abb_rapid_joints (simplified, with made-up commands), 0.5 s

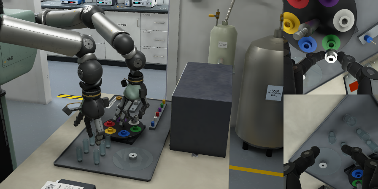R joints 118 30 -128 91 -67 24 6, 586 -229 120, -1 0 -100, -78 62 1, 40, tips 0 -30 145, 23 101 131, 0 28 147, -23 101 131. L joints 105 -7 -124 49 -72 34 17, 653 8 94, -1 1 -100, 65 76 0, 18, tips 0 19 144, 23 -84 143, 0 -16 146, -23 -78 145. Torso joints 727. Base. Camera 1036 -1081 670, -29 88 -38, 95 31 0
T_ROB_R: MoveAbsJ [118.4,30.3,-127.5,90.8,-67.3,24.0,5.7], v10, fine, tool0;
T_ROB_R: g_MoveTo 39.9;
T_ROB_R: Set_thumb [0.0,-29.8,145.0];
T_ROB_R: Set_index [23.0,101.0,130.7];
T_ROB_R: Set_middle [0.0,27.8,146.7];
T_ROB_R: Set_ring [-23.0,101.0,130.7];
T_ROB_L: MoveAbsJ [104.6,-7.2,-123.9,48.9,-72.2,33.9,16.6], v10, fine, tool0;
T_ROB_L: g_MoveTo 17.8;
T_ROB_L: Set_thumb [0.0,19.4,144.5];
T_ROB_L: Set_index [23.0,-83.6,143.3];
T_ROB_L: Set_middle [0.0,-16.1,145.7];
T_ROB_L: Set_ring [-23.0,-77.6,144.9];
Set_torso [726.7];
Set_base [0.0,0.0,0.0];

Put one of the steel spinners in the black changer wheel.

T_ROB_R: MoveAbsJ [118.4,30.3,-127.6,90.8,-67.3,24.0,5.7], v10, fine, tool0;
T_ROB_R: g_MoveTo 40.3;
T_ROB_R: Set_thumb [0.0,-29.5,145.5];
T_ROB_R: Set_index [23.0,103.3,129.1];
T_ROB_R: Set_middle [0.0,27.4,146.5];
T_ROB_R: Set_ring [-23.0,103.3,129.2];
T_ROB_L: MoveAbsJ [102.9,-6.7,-122.5,48.9,-72.0,31.2,21.3], v30, fine, tool0;
T_ROB_L: g_MoveTo 3.4;
T_ROB_L: Set_thumb [0.0,8.5,140.6];
T_ROB_L: Set_index [23.0,-89.3,139.5];
T_ROB_L: Set_middle [0.0,1.7,138.5];
T_ROB_L: Set_ring [-23.0,-77.3,145.0];
Set_base [0.0,0.1,0.0];
